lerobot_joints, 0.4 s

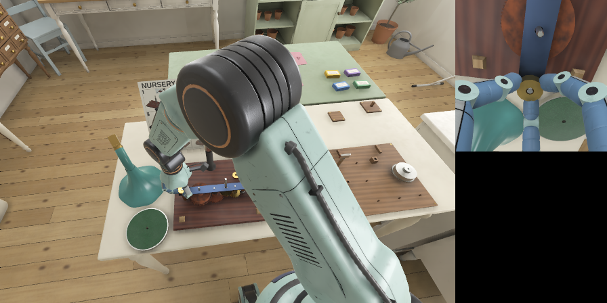R joints -38 39 103 -6 33 -113, 386 311 89, 0 0 -100, -92 40 0, 20, tips 0 -20 146, 15 9 146, -15 9 145. Torso joints 304. Base. Head -8 54. Camera 43 200 759, 58 -8 -81, -14 -99 0
{"j1.pos": -37.7, "j2.pos": 39.1, "j3.pos": 103.3, "j4.pos": -6.5, "j5.pos": 33.1, "j6.pos": -113.2, "grip.pos": 14, "thumb_x.pos": 0.0, "thumb_y.pos": -19.6, "thumb_z.pos": 145.7, "index_x.pos": 15.0, "index_y.pos": 9.4, "index_z.pos": 145.7, "middle_x.pos": -14.9, "middle_y.pos": 8.7, "middle_z.pos": 145.0, "t1.pos": 303.9, "forward.pos": 0.0, "left.pos": 0.0, "turn_left.pos": 0.0, "pan.pos": -8.1, "tilt.pos": 54.0}

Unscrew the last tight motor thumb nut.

{"j1.pos": -37.9, "j2.pos": 39.1, "j3.pos": 103.1, "j4.pos": -7.2, "j5.pos": 33.4, "j6.pos": -165.1, "grip.pos": 4, "thumb_x.pos": 0.0, "thumb_y.pos": -4.8, "thumb_z.pos": 138.5, "index_x.pos": -1.8, "index_y.pos": -5.6, "index_z.pos": 133.7, "middle_x.pos": 2.8, "middle_y.pos": -1.4, "middle_z.pos": 134.3, "t1.pos": 304.0, "forward.pos": 0.1, "left.pos": 0.0, "turn_left.pos": 0.0, "pan.pos": -8.3, "tilt.pos": 54.0}
